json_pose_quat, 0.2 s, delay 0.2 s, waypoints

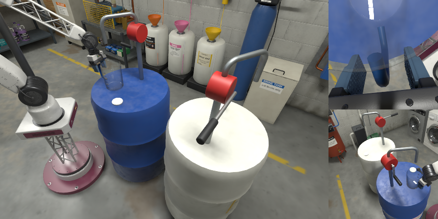R 450 82 1008, 14 -11 -98, -61 -80 0, 60. Camera 701 -1079 1645, 12 73 -68, 99 -16 0
{"arm": {"position": [0.450, 0.082, 1.008], "rotation": [0.028, 0.944, -0.318, 0.083], "gripper": 0.060}}

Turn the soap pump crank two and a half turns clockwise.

{"arm": {"position": [0.425, 0.116, 1.038], "rotation": [0.048, 0.935, -0.323, 0.140]}}
